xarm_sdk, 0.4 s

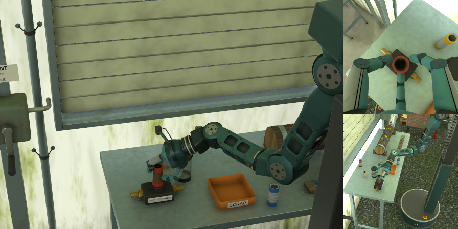R 471 338 119, 44 38 -81, 26 -92 -29, 43, tips 0 -29 152, 26 15 152, -26 15 152. Base. Camera -963 666 1254, 82 -21 -53, -23 -97 2
arm.set_servo_cartesian([471.5, 338.3, 119.5, -160.3, -30.3, 5.5])
arm.set_gripper_position(249)
arm.move_thumb(0.0, -29.2, 152.2)
arm.move_index(26.2, 15.1, 152.2)
arm.move_middle(-26.2, 15.1, 152.3)
base.move(0.0, 0.0, 0.0)

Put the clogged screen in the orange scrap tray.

arm.set_servo_cartesian([471.4, 338.8, 119.7, -165.3, -23.6, 7.8])
arm.set_gripper_position(198)
arm.move_thumb(0.0, -22.7, 152.2)
arm.move_index(20.1, 11.9, 152.2)
arm.move_middle(-25.4, 14.7, 153.3)
base.move(-0.1, 0.0, 0.0)
